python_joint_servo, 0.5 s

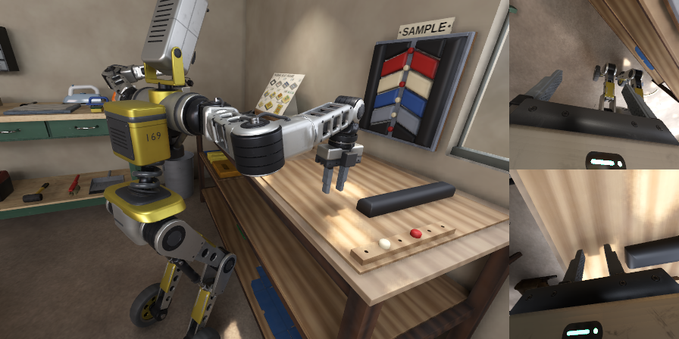R joints 88 124 -79 117 -84 98 -67, 182 -532 75, 0 0 -100, 87 -49 0, 36. L joints 147 74 -122 128 -65 100 -129, 302 296 158, 0 0 -100, 0 -100 0, 110. Torso joints 328. Base. Camera -412 -712 364, 73 56 -39, 62 -79 3
right.servo_j([1.534, 2.162, -1.374, 2.039, -1.473, 1.709, -1.174])
right.gripper.move(0.036)
left.servo_j([2.569, 1.300, -2.131, 2.226, -1.129, 1.749, -2.248])
left.gripper.move(0.110)
torso.move(0.328)
base.move(0.000, 0.000, 0.000)

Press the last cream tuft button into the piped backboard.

right.servo_j([1.536, 2.219, -1.407, 1.653, -1.540, 1.705, -1.623])
left.servo_j([2.564, 1.303, -2.135, 2.232, -1.137, 1.743, -2.247])
torso.move(0.332)
